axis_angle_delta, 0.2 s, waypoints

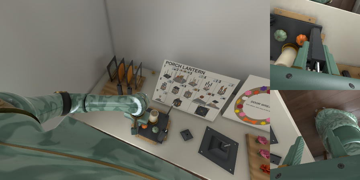R 123 -313 160, 1 -1 -100, -99 12 -1, 48. L 291 106 147, 0 0 -100, -3 100 0, 26. Base. Head 24 55. Camera 92 29 755, 52 23 -82, 40 -92 0

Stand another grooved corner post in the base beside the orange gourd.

right position: 0.0 0.0 0.0
left position: 0.0 0.0 0.0; gripper: 3.8
head: 0.0 -0.1
